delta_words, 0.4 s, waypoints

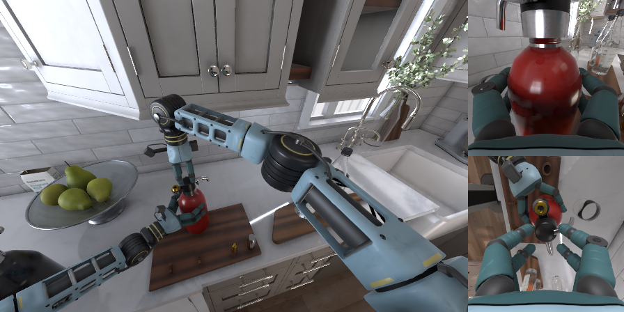R -159 361 378, 0 100 0, -34 0 94, 36, tips 18 -26 131, 19 26 131, -19 26 131, -19 -26 131. L -157 503 379, 64 0 77, 77 0 -64, 88, tips 19 50 132, 19 -54 132, -19 -57 131, -19 53 132. Base. Camera 666, 0 60 80, 100 0 0

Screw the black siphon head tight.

R down 32 ccw 9 close 1t500500500i500500500m500499500r500500500 L right 0 tipaway 0 close 15t500469499i501546495m501540499r501457497 B500500500
